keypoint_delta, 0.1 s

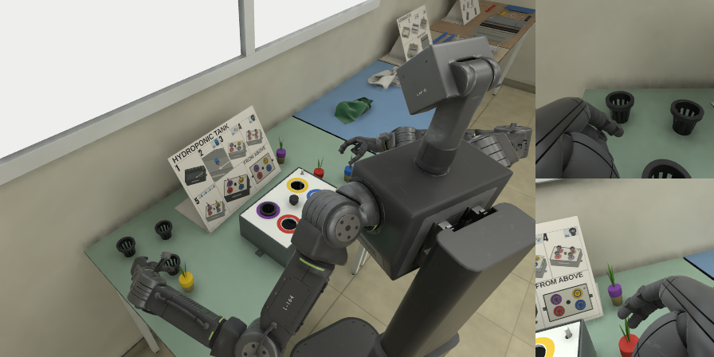R 280 744 924, -73 65 -23, -31 0 95, 54, tips 12 6 105, 20 72 105, 5 72 105, -8 34 56, -18 33 50. L -318 844 549, 25 77 59, 92 0 -40, 53, tips 12 6 105, 13 -84 105, 5 -36 62, -8 -34 56, -18 -32 50. Base. Camera 947, 0 68 73, 100 0 0

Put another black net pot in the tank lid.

R500500500t500500500i500500500m500500500l500500500 L503509507504501499496500502t500500500i500501500m500500500r500500500l500500500 B500500500
